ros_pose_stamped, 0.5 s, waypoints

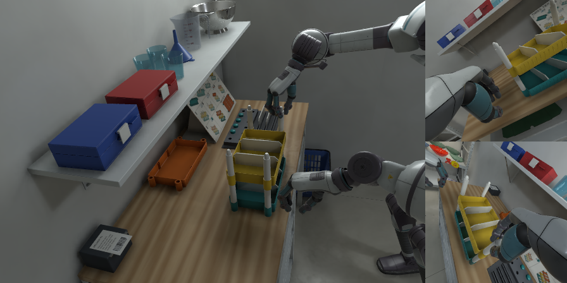R 638 -134 253, 1 0 -100, 94 34 1, 10, tips 21 42 153, 34 71 154, 9 74 154. L 678 267 152, 27 -8 -96, -91 30 -28, 21, tips 21 -38 153, 33 -78 154, 9 -79 155. Base. Camera 870 963 883, 4 -83 -55, -99 3 -12
right_pose: {position: {x: 0.6383, y: -0.1336, z: 0.2529}, orientation: {x: 0.573, y: 0.819, z: 0.002, w: 0.003}}
right_gripper: {position: 0.0104}
right_thumb: {thumb_x: 0.0215, thumb_y: 0.0419, thumb_z: 0.1526}
right_index: {index_x: 0.0340, index_y: 0.0710, index_z: 0.1541}
right_middle: {middle_x: 0.0089, middle_y: 0.0744, middle_z: 0.1542}
left_pose: {position: {x: 0.6782, y: 0.2666, z: 0.1515}, orientation: {x: -0.580, y: 0.803, z: -0.113, w: 0.085}}
left_gripper: {position: 0.0206}
left_thumb: {thumb_x: 0.0213, thumb_y: -0.0375, thumb_z: 0.1533}
left_index: {index_x: 0.0333, index_y: -0.0783, index_z: 0.1545}
left_middle: {middle_x: 0.0091, middle_y: -0.0787, middle_z: 0.1548}
base: {forward: 0.0000, left: 0.0000, turn_left: 0.000}

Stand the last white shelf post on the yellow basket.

right_pose: {position: {x: 0.6381, y: -0.1335, z: 0.2483}, orientation: {x: 0.573, y: 0.819, z: 0.003, w: 0.004}}
right_gripper: {position: 0.0001}
right_thumb: {thumb_x: 0.0234, thumb_y: 0.0646, thumb_z: 0.1447}
right_index: {index_x: 0.0317, index_y: 0.0603, index_z: 0.1502}
right_middle: {middle_x: 0.0084, middle_y: 0.0624, middle_z: 0.1484}
left_pose: {position: {x: 0.6781, y: 0.2664, z: 0.1518}, orientation: {x: -0.580, y: 0.803, z: -0.113, w: 0.085}}
left_gripper: {position: 0.0209}
left_thumb: {thumb_x: 0.0212, thumb_y: -0.0377, thumb_z: 0.1533}
left_middle: {middle_x: 0.0090, middle_y: -0.0788, middle_z: 0.1548}
base: {forward: 0.0002, left: 0.0000, turn_left: 0.000}
